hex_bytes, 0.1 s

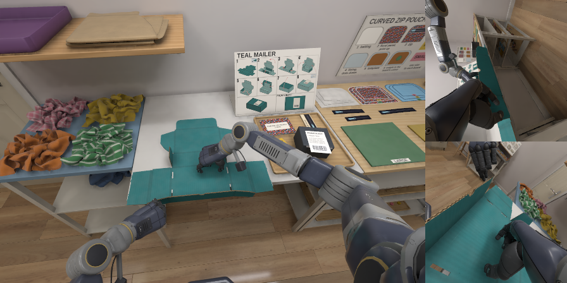R -10 652 425, -1 100 8, -100 -1 -9, 40, tips 15 8 124, 14 82 125, 6 44 73, -10 41 65, -21 39 59. L -189 626 250, -21 70 68, -96 0 -30, 5, tips 15 -33 124, 16 -61 125, 7 -44 75, -10 -40 66, -21 -39 60. Base. Head -7 49. Camera 1489, 0 75 66, 100 0 0

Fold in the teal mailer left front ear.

8008008008008008009B180080080080080080080080080080080080080080080078D80C86580F81481AF21800800800800800800800800800800800800800800800800800800800800
